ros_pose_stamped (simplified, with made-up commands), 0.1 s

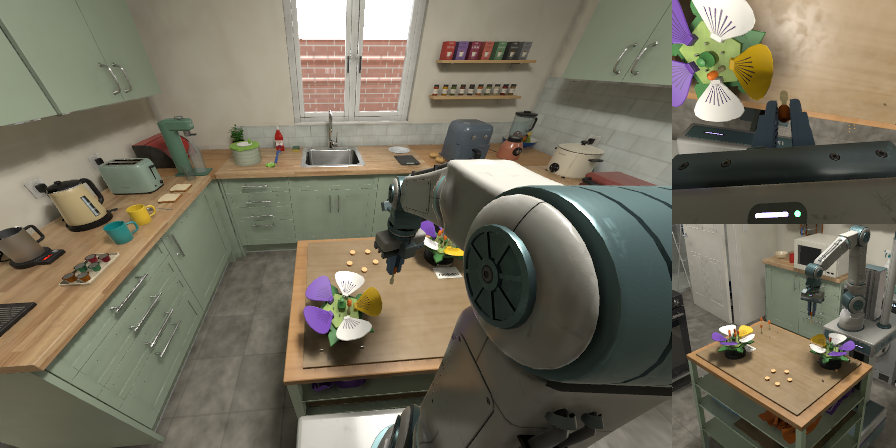R 414 -35 263, 0 -1 -100, 27 -96 1, 12. Base. Camera 11 145 707, 81 -5 -59, -6 -100 0
pose: {position: {x: 0.4139, y: -0.0346, z: 0.2631}, orientation: {x: 0.990, y: 0.138, z: 0.002, w: 0.005}}
gripper: {position: 0.0121}
base: {forward: 0.0000, left: 0.0000, turn_left: 0.000}

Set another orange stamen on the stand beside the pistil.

pose: {position: {x: 0.4257, y: 0.0278, z: 0.2662}, orientation: {x: 0.990, y: 0.139, z: 0.002, w: 0.002}}
gripper: {position: 0.0097}
